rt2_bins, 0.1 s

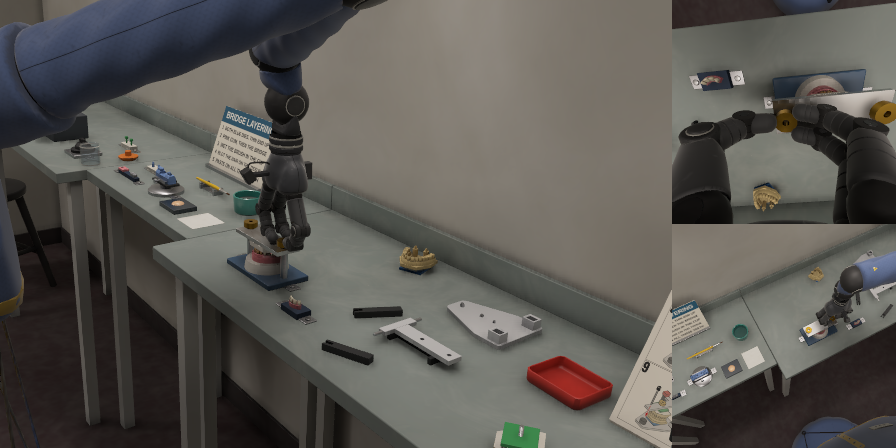R 620 -161 899, 0 0 -100, 9 100 0, 17, tips 0 -20 158, 15 19 160, -15 20 160. Camera -23 -1300 1413, 52 78 -34, 84 -54 4

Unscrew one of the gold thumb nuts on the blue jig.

0 128 128 128 127 128 164 251 128 128 128 128 128 128 128 128 128
